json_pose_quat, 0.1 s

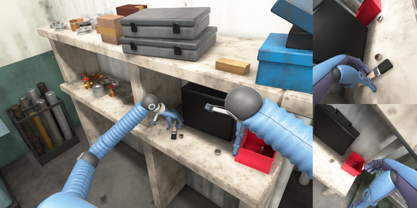R 632 -42 296, 0 0 -100, 100 0 0, 116, tips 15 -27 139, 23 111 142, 6 111 142, -11 111 137. L 765 426 22, 15 13 -98, -76 65 -3, 36, tips 15 -17 144, 24 -67 142, 7 -67 142, -9 -32 71. Camera 98 -236 816, 54 63 -55, 71 -70 -10
{"right": {"position": [0.632, -0.042, 0.296], "rotation": [0.000, -0.707, -0.707, 0.001], "gripper": 0.116, "thumb": [0.015, -0.027, 0.139], "index": [0.023, 0.111, 0.142], "middle": [0.006, 0.111, 0.142], "ring": [-0.011, 0.111, 0.137]}, "left": {"position": [0.765, 0.426, 0.022], "rotation": [0.097, -0.419, 0.902, 0.029], "gripper": 0.036, "thumb": [0.015, -0.017, 0.144], "index": [0.024, -0.067, 0.142], "middle": [0.007, -0.067, 0.142], "ring": [-0.009, -0.032, 0.071]}}

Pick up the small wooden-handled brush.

{"left": {"position": [0.749, 0.431, 0.023], "rotation": [0.058, -0.475, 0.878, 0.015], "gripper": 0.035, "thumb": [0.015, -0.016, 0.144], "index": [0.024, -0.068, 0.142], "ring": [-0.009, -0.032, 0.070]}}
